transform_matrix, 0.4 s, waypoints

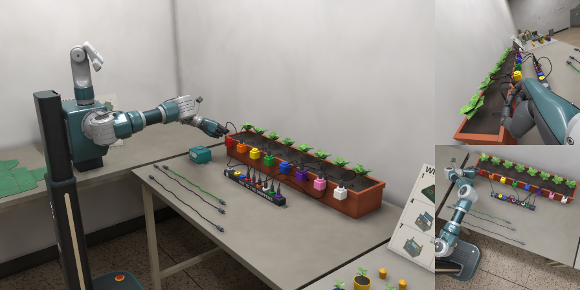R 710 -55 149, 85 -18 -50, -17 -98 7, 1, tips 19 35 105, 18 58 107, 7 45 63, -10 44 56, -22 42 51. Base. Camera -434 -1708 836, 51 78 -35, 83 -56 -4
matrix: 0.503 -0.172 0.847 0.710 -0.029 -0.983 -0.182 -0.055 0.864 0.067 -0.500 0.149; gripper: 0.001; thumb: 0.019 0.035 0.105; index: 0.018 0.058 0.107; middle: 0.007 0.045 0.063; ring: -0.010 0.044 0.056; little: -0.022 0.042 0.051
base: 0.000 0.000 0.000

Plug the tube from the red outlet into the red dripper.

matrix: 0.504 -0.168 0.847 0.711 -0.028 -0.984 -0.179 -0.056 0.863 0.067 -0.500 0.148; gripper: 0.000; thumb: 0.019 0.045 0.100; index: 0.021 0.046 0.100; middle: 0.007 0.046 0.061; ring: -0.010 0.045 0.054; little: -0.022 0.043 0.050
